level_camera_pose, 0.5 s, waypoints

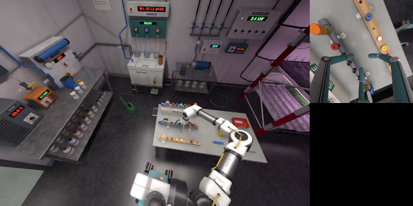R 267 1011 447, 0 100 1, -93 1 -37, 52, tips 0 -33 199, 28 17 199, -28 16 199. Base. Camera 1120, 0 80 60, 100 0 0
R567753362500600501407501463052t500500500i500500500m500500500 B500500500

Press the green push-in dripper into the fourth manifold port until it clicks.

R539754346500600500407500463053
